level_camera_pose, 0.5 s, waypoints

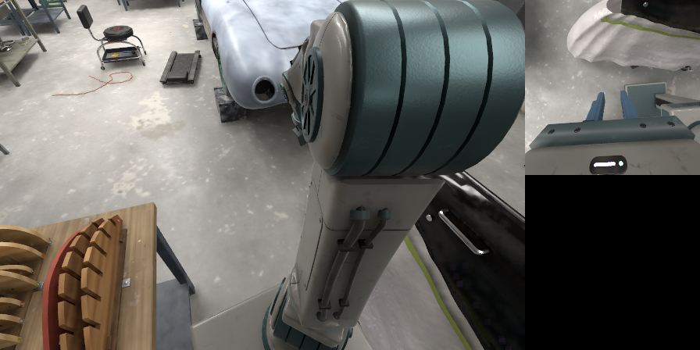R 149 445 485, 32 94 14, 41 0 -91, 28. Base. Camera 1610, 0 74 67, 100 0 0
R537611371532594514541500409028 B500500500

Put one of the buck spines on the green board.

R538611371532594514541500409028 B507500528
